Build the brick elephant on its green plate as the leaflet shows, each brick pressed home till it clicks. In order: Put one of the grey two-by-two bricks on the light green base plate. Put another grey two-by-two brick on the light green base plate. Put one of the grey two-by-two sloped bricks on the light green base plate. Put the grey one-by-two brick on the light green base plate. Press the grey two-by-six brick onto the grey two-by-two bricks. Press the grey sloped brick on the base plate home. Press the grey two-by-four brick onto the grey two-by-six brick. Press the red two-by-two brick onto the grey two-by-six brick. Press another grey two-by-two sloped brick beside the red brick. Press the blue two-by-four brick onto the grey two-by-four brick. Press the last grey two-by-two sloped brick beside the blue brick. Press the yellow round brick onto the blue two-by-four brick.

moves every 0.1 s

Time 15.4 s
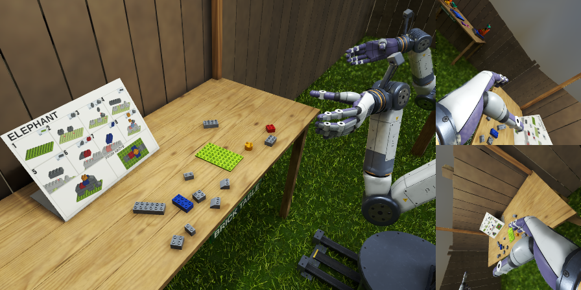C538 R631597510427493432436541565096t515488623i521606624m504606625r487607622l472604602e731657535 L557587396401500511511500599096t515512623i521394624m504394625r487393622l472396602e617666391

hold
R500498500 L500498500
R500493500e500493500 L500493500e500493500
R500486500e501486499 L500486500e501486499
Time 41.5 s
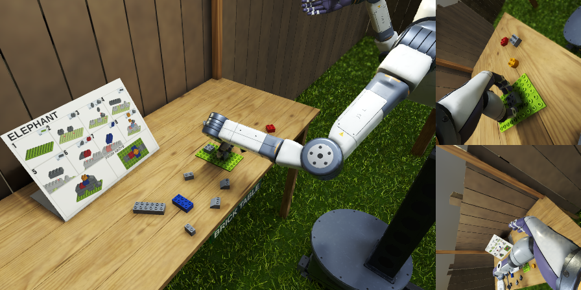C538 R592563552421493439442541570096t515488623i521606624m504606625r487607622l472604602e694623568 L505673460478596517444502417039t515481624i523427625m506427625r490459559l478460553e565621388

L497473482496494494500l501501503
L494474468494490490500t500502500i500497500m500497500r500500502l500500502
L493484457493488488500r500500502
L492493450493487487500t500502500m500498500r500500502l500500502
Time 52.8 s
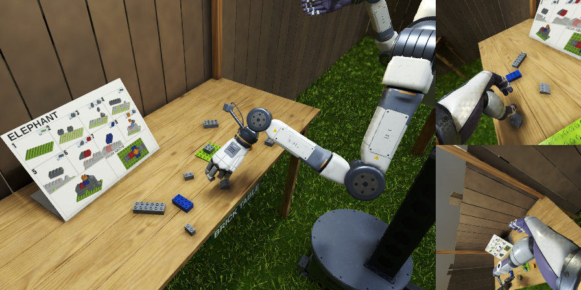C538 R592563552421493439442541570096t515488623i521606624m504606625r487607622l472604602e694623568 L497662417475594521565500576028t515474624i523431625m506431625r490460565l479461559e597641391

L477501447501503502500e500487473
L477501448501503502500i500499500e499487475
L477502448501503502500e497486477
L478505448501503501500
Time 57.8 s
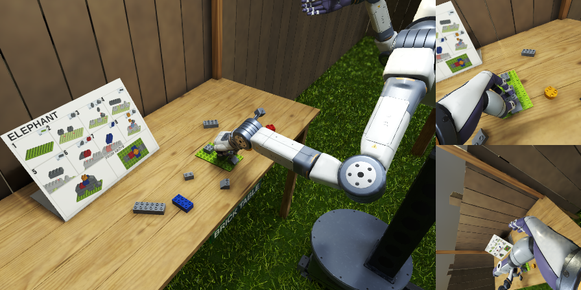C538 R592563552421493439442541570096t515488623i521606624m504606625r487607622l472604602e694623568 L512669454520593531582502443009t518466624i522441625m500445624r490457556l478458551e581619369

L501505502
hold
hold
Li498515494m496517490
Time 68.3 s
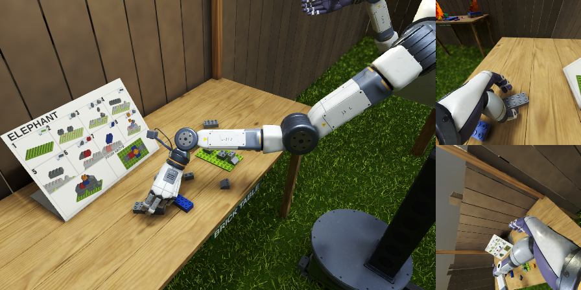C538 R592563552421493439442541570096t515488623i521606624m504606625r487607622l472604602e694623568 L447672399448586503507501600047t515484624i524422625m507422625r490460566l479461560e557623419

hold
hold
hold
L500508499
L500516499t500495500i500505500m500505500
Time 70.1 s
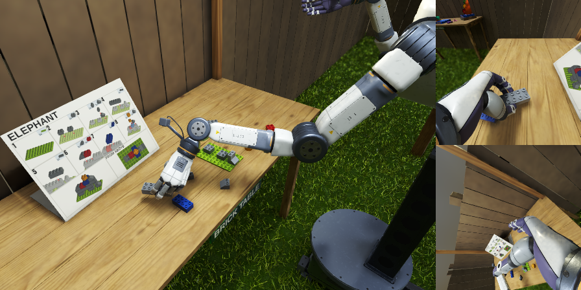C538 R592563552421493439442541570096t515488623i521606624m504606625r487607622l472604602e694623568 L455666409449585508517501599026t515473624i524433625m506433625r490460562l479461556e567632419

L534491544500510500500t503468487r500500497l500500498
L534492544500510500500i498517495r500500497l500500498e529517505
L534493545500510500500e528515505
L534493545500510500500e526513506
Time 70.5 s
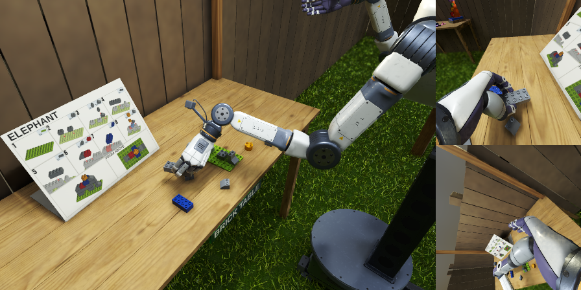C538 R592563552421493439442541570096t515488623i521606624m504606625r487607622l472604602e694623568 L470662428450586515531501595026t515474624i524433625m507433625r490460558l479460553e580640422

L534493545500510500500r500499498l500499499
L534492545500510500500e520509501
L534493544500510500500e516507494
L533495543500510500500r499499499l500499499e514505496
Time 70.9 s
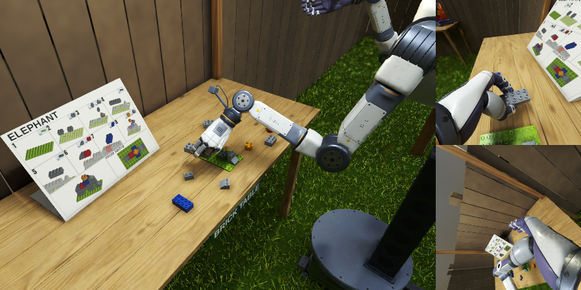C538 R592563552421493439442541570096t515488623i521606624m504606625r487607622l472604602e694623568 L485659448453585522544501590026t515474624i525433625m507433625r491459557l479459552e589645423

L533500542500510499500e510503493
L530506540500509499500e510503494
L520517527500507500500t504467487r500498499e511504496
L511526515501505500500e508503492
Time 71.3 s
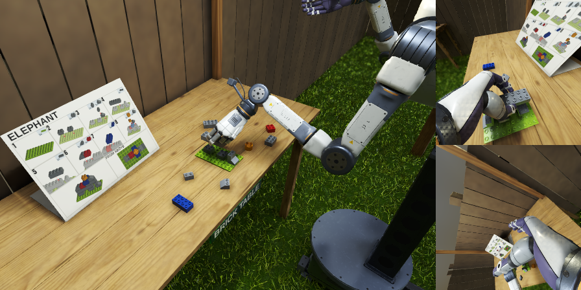C538 R592563552421493439442541570096t515488623i521606624m504606625r487607622l472604602e694623568 L497661464456586527555501583026t515474624i525433625m507433625r490458556l478458551e594646421

L504524505e504501490
L501517501
L500511500
L500506501
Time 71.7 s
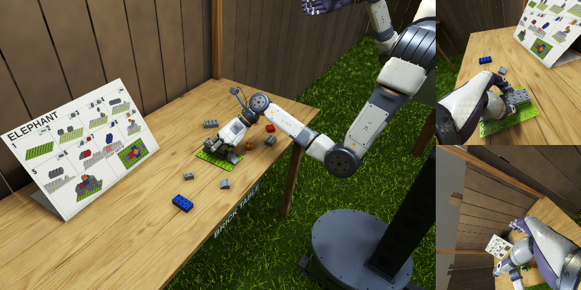C538 R592563552421493439442541570096t515488623i521606624m504606625r487607622l472604602e694623568 L498669465457585529557501582026t515474624i525433625m507433625r490457556l478458551e595647419

L500502500
hold
hold
L500500500
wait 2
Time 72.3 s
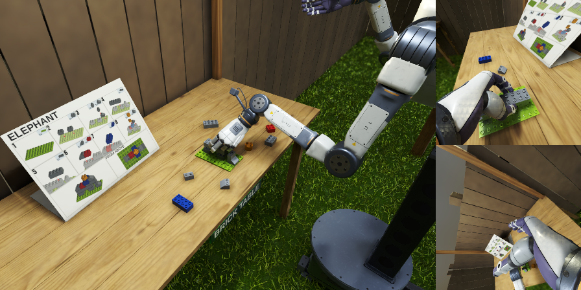C538 R592563552421493439442541570096t515488623i521606624m504606625r487607622l472604602e694623568 L498670465457585529557501582026t515474624i525433625m507433625r490457556l478458551e596647419

L500501499500496500500
L501502498501492500500e496499504
L501502499
L500503500t505467487
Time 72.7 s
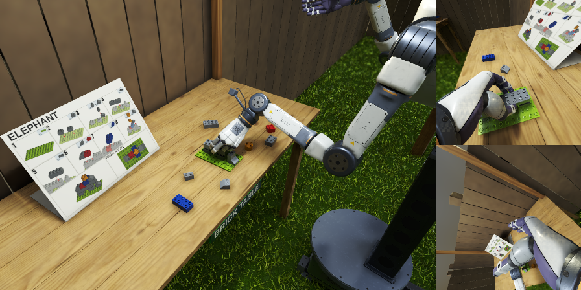C538 R592563552421493439442541570096t515488623i521606624m504606625r487607622l472604602e694623568 L498671465455585527551500586026t515474624i525433625m507433625r490457556l478458551e595646420

L499503501500502499500
L499501502500505500500
L498501501500507500500
L497501500500507500500
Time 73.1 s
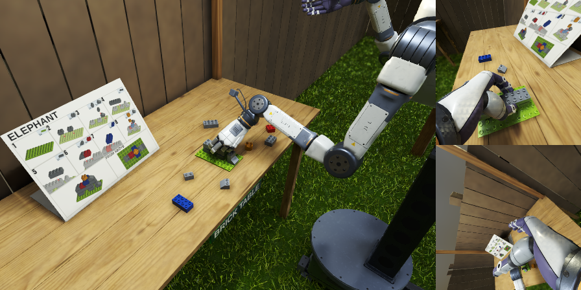C538 R592563552421493439442541570096t515488623i521606624m504606625r487607622l472604602e694623568 L498671465457585530557500582026t516474624i525433625m507433625r490457556l478458551e595646418

L497501498500502500500
L499502498500496500500
L502502499500494500500
L503502500500495500500
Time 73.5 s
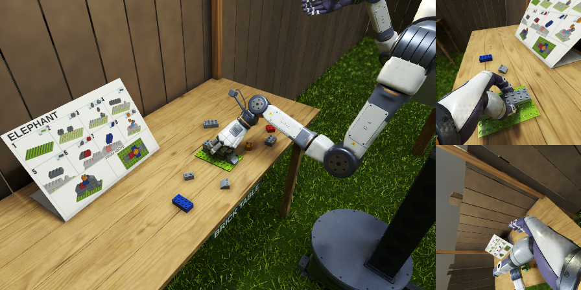C538 R592563552421493439442541570096t515488623i521606624m504606625r487607622l472604602e694623568 L497671465456585529555500584026t516474624i525433625m508433625r490457556l478458551e595646418

L501503501500499499500
L500505501500502499500
L499507501
L499510501
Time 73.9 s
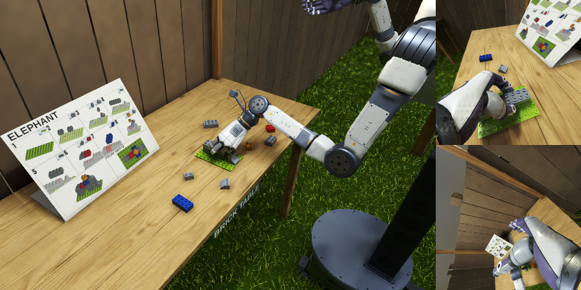C538 R592563551421493439442541570096t515488623i521606624m504606625r487607622l472604602e694623568 L498672465456585529555500584026t516474624i525433625m508433625r490457556l478458551e595646418

L500512501
L500514501
L500517501
L500518501e500500497
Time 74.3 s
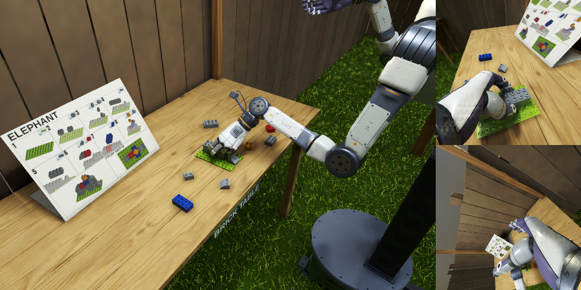C538 R593563552421493439442541570096t515488623i521606624m504606625r487607622l472604602e694623568 L498673465455584529555500584025t517474624i525433625m508433625r490457556l478458551e595646418

Le499500497
L499516500
hold
hold
L499516501499500498500
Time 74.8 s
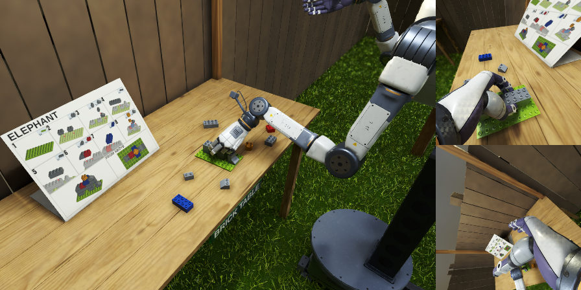C538 R593563552421493439442541570096t515488623i521606624m504606625r487607622l472604602e694623568 L498673465455584529555500583025t518474624i525433625m508434624r490457556l478458551e595646417

hold
hold
L500508500t500483496i498509498m499508498
L500501500t499500500i500501500m500501500
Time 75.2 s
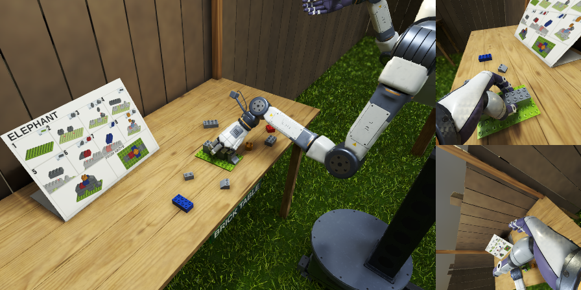C538 R593563552421493439442541570096t515488623i521606624m504606625r487607622l472604602e694623568 L498673465456585529555501583026t518474624i525433626m508433625r490457556l478458551e595646417

L499499500t500502500i500498500m500498500
L500498500t500503500i500496500m500496500
L500497500t500506500i500493500m500493500r500501502l500501501
L500494500t499506500i499494500m499494500r500504503l501503503
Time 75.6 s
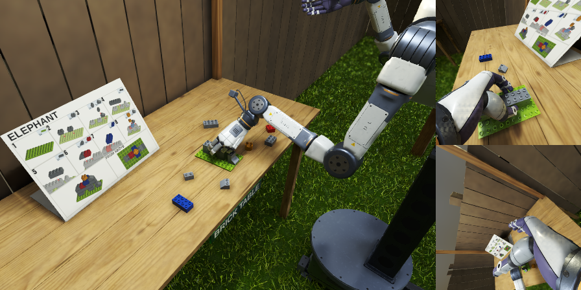C538 R592563552421493439442541570096t515488623i521606624m504606625r487607622l472604602e694623568 L498672465456585529555500583037t517480624i525427626m508427625r490458557l478459552e594646418

L500489500t498503500i499497500m499497500r500501505l500502505
L500483500r500501504l500501503
L500481500t499499500m499500500r500499505l500500502
L500483500l501500502
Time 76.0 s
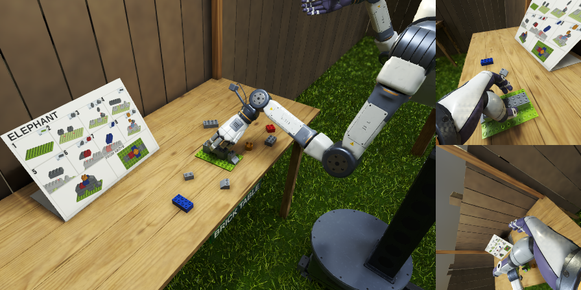C538 R592563552421493439442541570096t515488623i521606624m504606625r487607622l472604602e694623568 L498665465456585529555500583041t515481624i524425626m507426625r490459563l478461556e593646418

L500490500r500500503
Ll500500502
Lr500500502l500500502
Lr500501501
L501500500t499495500i500506500m500505500r500501501l500500502
L508500495
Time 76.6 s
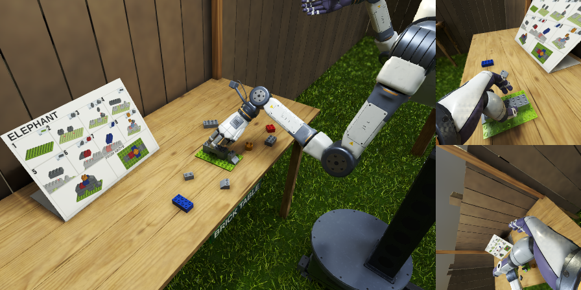C538 R592563552421493439442541570096t515488623i521606624m504606625r487607622l472604602e694623568 L498663465456585529555500583038t515480624i524427626m506427625r490460566l478461559e593646418

L517500489501500501500t500495500i500506500e514503485
L524500484t500496500i500506500m500505500e520503479
L527499482501500501500t500496500i500506500e524503478
L529499481501500502500t500496500i500506500m500505500e526502478
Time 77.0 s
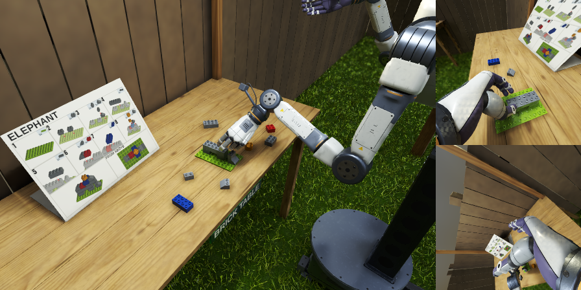C538 R592563552421493439442541570096t515488623i521606624m504606625r487607622l472604602e694623568 L507663459455584530555500583025t515474624i524435626m506433625r490460566l478461560e601647411

L529501482t500495500i500506500m500505500e528501477
L526506483500500501500t500495500i500506500m500505500e527500479
L522512485501500501500t500496500i500507500m500505500e526499481
L514520491501499501500t500495500i500507500m500505500e520498487
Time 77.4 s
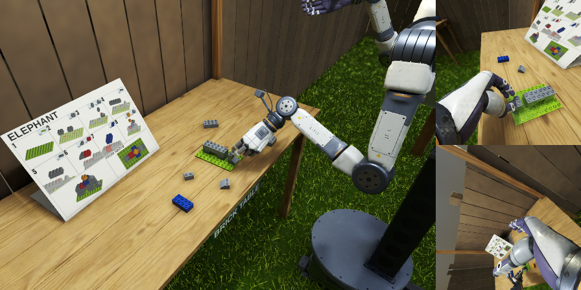C538 R592563552421493439442541570096t515488623i521606624m504606625r487607622l472604602e694623568 L518665452453583531555500583012t515468624i524443626m506439625r490460566l478461560e612647402

L505524497501499501500t500495500i500507499m500505500e512499494
L499522500500500501500t500495500m500505500
L498516501t500495500m500505500
L498510501t500495500m500505500
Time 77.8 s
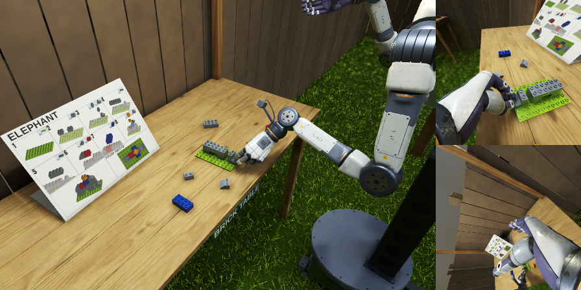C538 R592563552421493439442541570096t515488623i521606624m504606625r487607622l472604602e694623568 L519674451452582531555501584000t515462625i524449625m506446625r490460566l478461560e616647400

L499506501t500495500m500504500
L499503500t500495499i499502500m500502499l501500499
Lt501485494i498507497m499506496r500500498l501500498
Lt503475488i496513495m499512494r500500497l501500497
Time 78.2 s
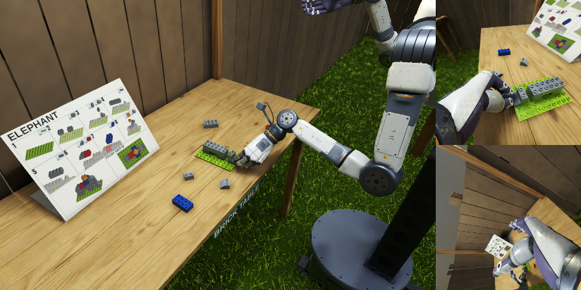C538 R592563552421493439442541570096t515488623i521606624m504606625r487607622l472604602e694623568 L519675451452582531555501584000t515457624i524450625m506449624r490460565l479461559e616647401

Lt502482492i497509496m499508496r500500497
Lt501493498i498504499m500503499r500500497l501500497
Lt500500499i499501499m499500500r500500497
Li500501499m500499500r500500497l500500498
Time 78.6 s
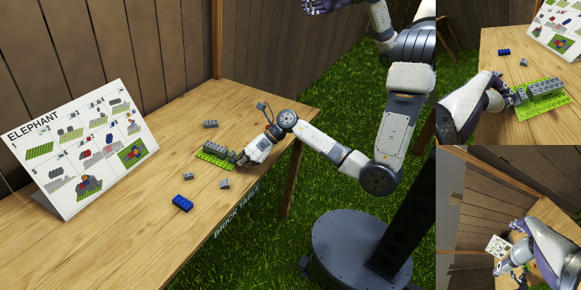C538 R592563552421493439442541570096t515488623i521606624m504606625r487607622l472604602e694623568 L519675451452582531555501584000t515457624i524450626m506450625r490460561l480461556e616647401

Lr500499498l500499498
Li500501500l500499499
L500503500m500501500r499498500l500499500
L500505501
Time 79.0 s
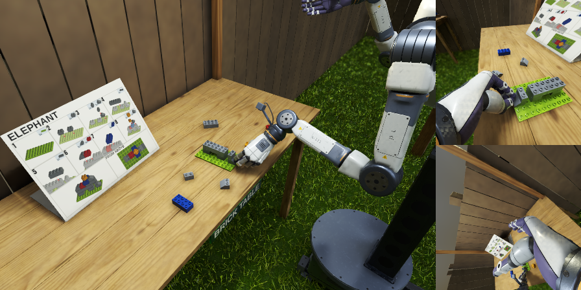C538 R592563552421493439442541570096t515488623i521606624m504606625r487607622l472604602e694623568 L519676451452582531555501584000t515458623i524449626m506449625r490459560l479460554e616647401

L500506501t500498500i499502499
L499506501
L499508501
L498509501501500500500
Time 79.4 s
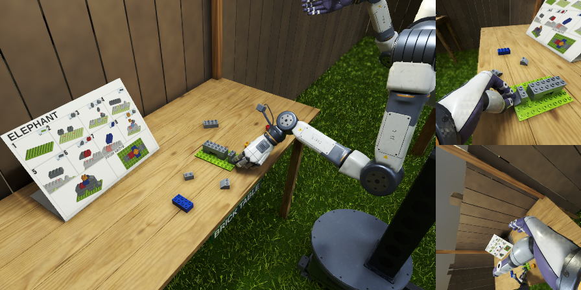C538 R593563551421493439442541570096t515488623i521606624m504606625r487607622l472604602e694623568 L518677451451582531555501584000t515458624i524450625m506450625r490458560l479460554e616647401

L498509501t502485495i498507498m500506497r500500501l500500501
L498508501t503474488i496513494m499512493r500500499l501500500
Lt504469484i495516492m499514492r500500498l500500498
Lt504471484
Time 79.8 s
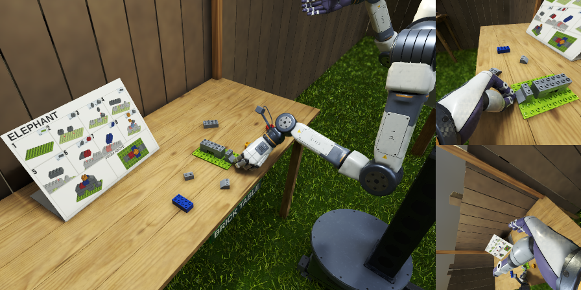C538 R592563552421493439442541570096t515488623i521606624m504606625r487607622l472604602e694623568 L518679451451582531555500584000t516454623i524450625m506452624r490459559l478459553e616647401

Lr500499497l500499498
Ll500499498
L500500500m499512493
L501490500t503482490i497510495m499507495r500501501l501501501
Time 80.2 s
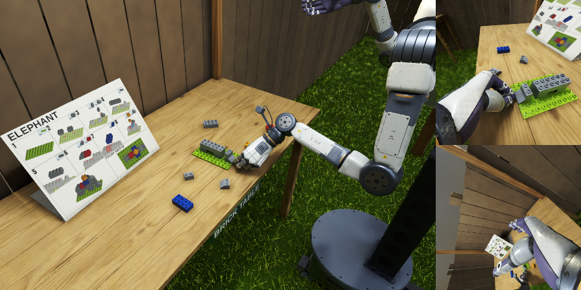C538 R592563552421493439442541570096t515488623i521606624m504606625r487607622l472604602e694623568 L518678451452582531555500584000t515453622i524450625m506452624r490458557l478459551e616647401

L500478501499501500500t500499498i500500499m500497500r500501504l500500503e494499498
L498472503498506498500t499512501i502489502m500489502r500502508l500501504e487497492
L496473505497512496500t499514502i501491501m501490503l500501503
L495477507496517495500t499514502i501491501m500490502l501502504
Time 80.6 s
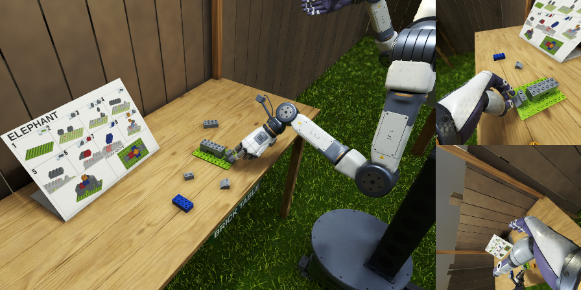C538 R592563552421493439442541570096t515488623i521606624m504606625r487607622l472604602e694623568 L517668453459585534564501577007t514463623i525441626m505442626r490460564l478460556e612646399

L494481509496518495500t500509501i499495499m501493500r500500502
L493485512495518495500t500506501i499495500m501494500l501501503
L493488515495519495500t500505500i499495499m501495500
L492491518495519496500t500504500i500496500m500496500l500500501e470490492
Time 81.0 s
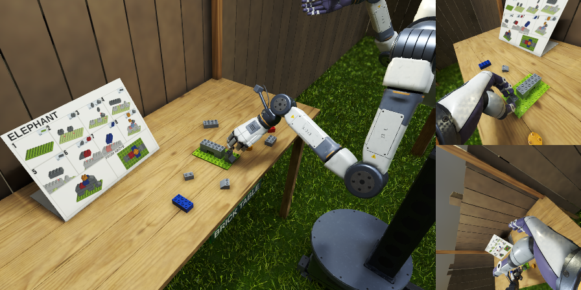C538 R592563552421493439442541570096t515488623i521606624m504606625r487607622l472604602e694623568 L515662459475590537583500556022t514472624i524435626m506435626r490460566l479461559e601643394

L491494519494518497500t501505501i500496500m500496500
L490496519494518497500t501503501
L490497520494519497500t501505500i499495500m500495500
L491498520494519497500
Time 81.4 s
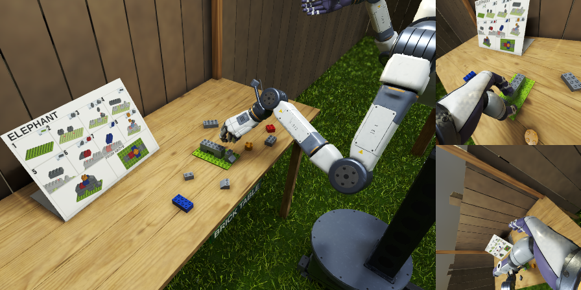C538 R592563552421493439442541570096t515488623i521606624m504606625r487607622l472604602e694623568 L511660467488594533595501532032t515477624i524430626m506429626r490460566l479461559e589639393

L491499520493519498500t500504500i500496500m500496500
L491499520493518499500t500504500i500497500m500497500
L491499520493518499500t500505500i500495500m500495500
L492499521494518499500
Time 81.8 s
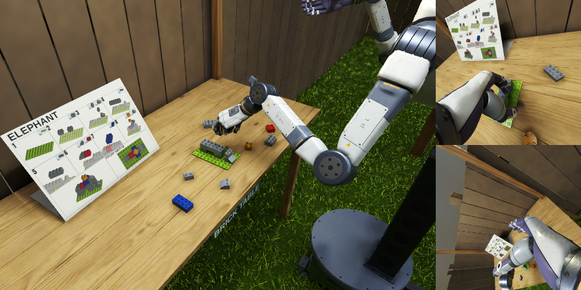C538 R592563552421493439442541570096t515488623i521606624m504606625r487607622l472604602e694623568 L508660475498597525600500505043t515482624i524424626m506424626r490460566l479461559e579635396

L491500521494518500500t500503500
L492500520493518501500
L492499520493519501500
L492499521494519501500
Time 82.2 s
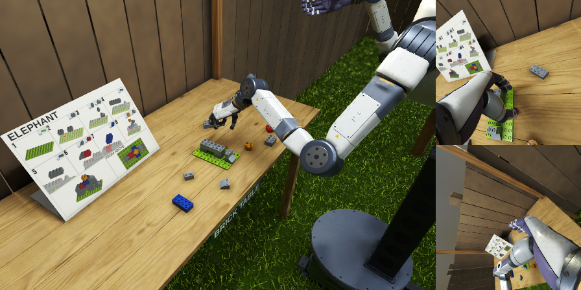C538 R592563552421493439442541570096t515488623i521606624m504606625r487607622l472604602e694623568 L505660484503599514597500478046t515484624i524423626m506423626r490460566l479461559e570631400

L492499521494518502500
L492500521494518503500
L492500521494518503500
L493500520494518503500
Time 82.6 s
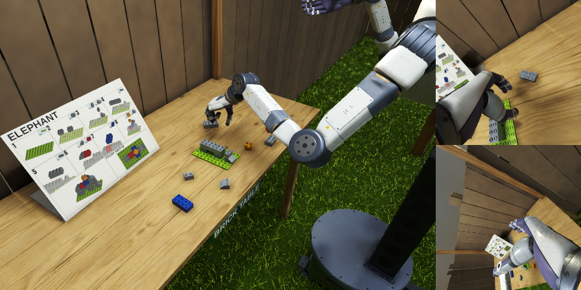C538 R592563552421493439442541570096t515488623i521606624m504606625r487607622l472604602e694623568 L501660492502600504588500453046t515484624i524423626m506423626r490460566l479461559e563627406

L493499520494518504500
L493500521495519504500
L493500521495519504500
L493501520495518505500
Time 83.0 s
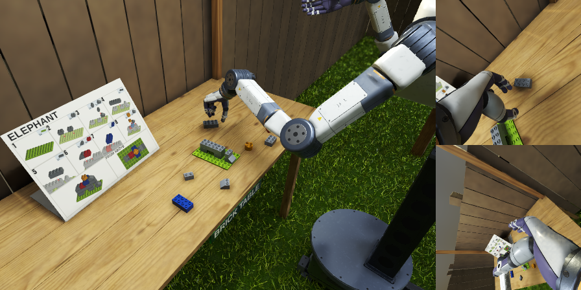C538 R592563552421493439442541570096t515488623i521606624m504606625r487607622l472604602e694623568 L498660500496600496572500430046t515484624i524423626m506423626r490460566l479461559e558623413

L493503520496518505500
L494505519496518505500
L494506519496518506500
L494508518497519507500
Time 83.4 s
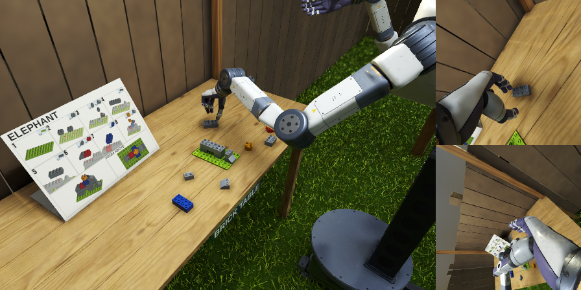C538 R592563552421493439442541570096t515488623i521606624m504606625r487607622l472604602e694623568 L495662508486599492551500414046t515484624i524423626m506423626r490460566l479461559e554620419

L495511517497519506500
L495514514497518506500
L496515512498518507500
L498515509499516506500
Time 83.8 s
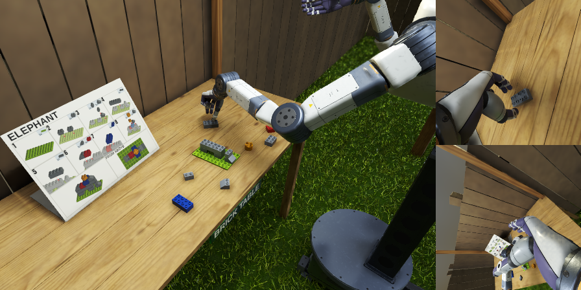C538 R592563552421493439442541570096t515488623i521606624m504606625r487607622l472604602e694623568 L492668514475597493526500403046t515484624i524423626m506423626r490460566l479461559e553618425

L499513506499513505500
L499511504500508503500
L499507502
hold
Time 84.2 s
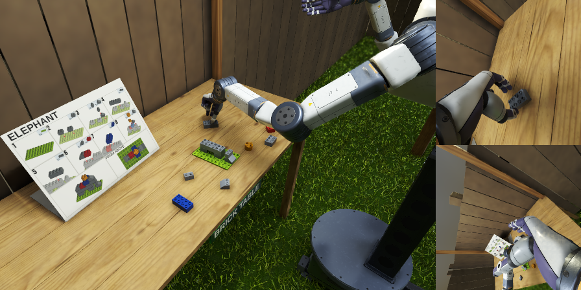C538 R592563552421493439442541570096t515488623i521606624m504606625r487607622l472604602e694623568 L492672516471596496516501401046t515484624i524423626m506423626r490460566l479461559e553619426

L500501500
hold
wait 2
L501508499
L501516499t500494500i500506500m500505500
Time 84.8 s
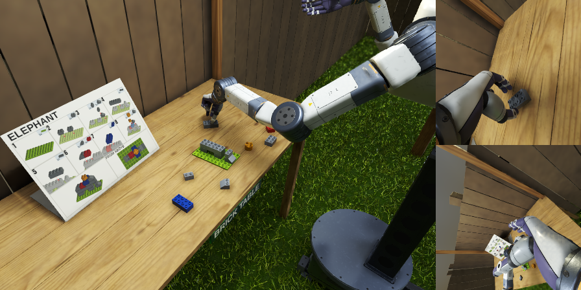C538 R592563552421493439442541570096t515488623i521606624m504606625r487607622l472604602e694623568 L492673516471596496517501401046t515484624i524423626m506423626r490460566l479461559e553619427

L501517499
L501512500i500506500m500506500
L500507499t500496500i500507500m500506500
Lt500496500i500507500m500506500
